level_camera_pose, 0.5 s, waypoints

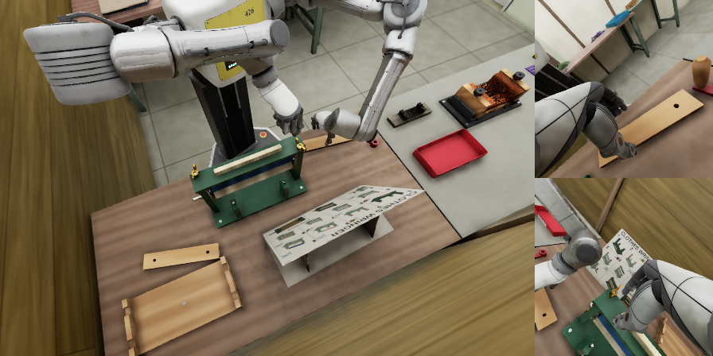R 29 575 447, 0 100 0, 68 0 -73, 27, tips 14 21 134, 16 80 135, 7 47 80, -11 44 71. L 185 805 584, 0 100 0, 24 0 -97, 66, tips 12 -10 134, 25 -93 136, 7 -92 136, -11 -93 131. Base. Camera 1687, -4 90 44, 100 5 0
R507644362500600500568500427027t500500500i500500500m500500500r500500500 L546701396500600500524500403066t500500500i500500500m500500500r500500500 B500500500

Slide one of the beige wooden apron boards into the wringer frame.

R506644361514599506546499411027i500499500r500500499 L546711396500600500524500403067t500501500i500499500m500501500
